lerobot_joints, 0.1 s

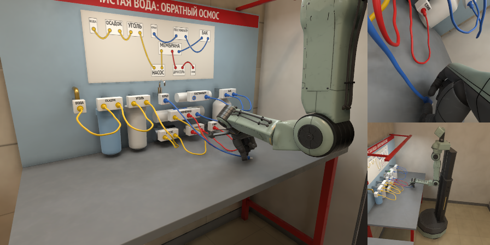R joints 21 -12 105 -45 -81 48, 338 -257 10, -32 -18 -93, 31 -95 8, 9, tips 22 36 129, 24 76 131, 8 53 89, -14 48 80. Torso joints 733. Base. Camera -41 609 396, 64 -73 -24, -76 -65 -1
{"j1.pos": 20.5, "j2.pos": -12.0, "j3.pos": 104.7, "j4.pos": -44.8, "j5.pos": -81.2, "j6.pos": 47.7, "grip.pos": 8, "thumb_x.pos": 22.3, "thumb_y.pos": 36.1, "thumb_z.pos": 128.5, "index_x.pos": 23.5, "index_y.pos": 75.5, "index_z.pos": 130.8, "middle_x.pos": 8.3, "middle_y.pos": 52.6, "middle_z.pos": 89.1, "ring_x.pos": -13.5, "ring_y.pos": 48.5, "ring_z.pos": 79.7, "t1.pos": 733.2, "forward.pos": 0.0, "left.pos": 0.0, "turn_left.pos": 0.0}

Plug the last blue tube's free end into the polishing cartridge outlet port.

{"j1.pos": 20.4, "j2.pos": -11.9, "j3.pos": 102.7, "j4.pos": -45.2, "j5.pos": -80.1, "j6.pos": 49.6, "grip.pos": 3, "thumb_x.pos": 22.3, "thumb_y.pos": 40.1, "thumb_z.pos": 128.5, "index_x.pos": 24.5, "index_y.pos": 70.5, "index_z.pos": 130.8, "middle_x.pos": 8.3, "middle_y.pos": 52.6, "middle_z.pos": 89.3, "ring_x.pos": -13.5, "ring_y.pos": 48.5, "ring_z.pos": 79.8, "t1.pos": 733.2, "forward.pos": 0.1, "left.pos": 0.0, "turn_left.pos": 0.0}
